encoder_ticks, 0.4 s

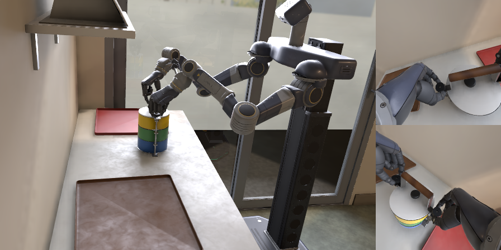R joints 31 64 -42 79 53 -86 16, 614 -167 198, -6 24 -97, 98 22 -1, 10, tips 15 29 124, 15 65 126, 6 44 70, -10 40 62, -21 39 56. L joints 12 77 -65 76 40 -85 71, 621 1 198, 5 -25 -97, -98 -22 1, 11, tips 15 -28 124, 15 -65 125, 6 -44 70, -10 -40 62, -21 -39 55. Torso joints 562. Base. Camera 888 1340 706, -27 -89 -37, -96 26 9
2403,2773,1567,2943,2648,1075,2227,10,15,29,124,15,65,126,6,44,70,-10,40,62,-21,39,56,2184,2923,1311,2916,2507,1085,2860,11,15,-28,124,15,-65,125,6,-44,70,-10,-40,62,-21,-39,55,562,0,0,2048

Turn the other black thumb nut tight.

2328,2750,1508,3059,2300,936,2782,0,17,40,121,16,54,122,7,44,66,-10,40,58,-21,40,53,2237,2920,1371,2784,2846,1234,2203,0,15,-40,121,16,-56,123,6,-44,65,-9,-40,58,-21,-40,52,564,0,0,2048
